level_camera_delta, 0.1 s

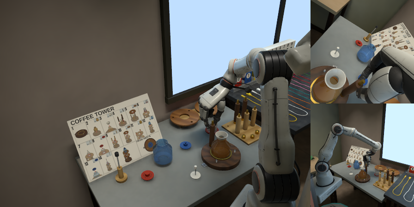R 220 779 1061, 0 100 -1, -95 0 -32, 4, tips 14 49 176, 22 85 178, 10 63 98, -14 58 88, -31 57 79. Base. Camera 935, -4 52 85, 100 7 0

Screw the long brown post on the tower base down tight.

R502499497499500499509t507492500i500506500m500500499r500500500l500500500
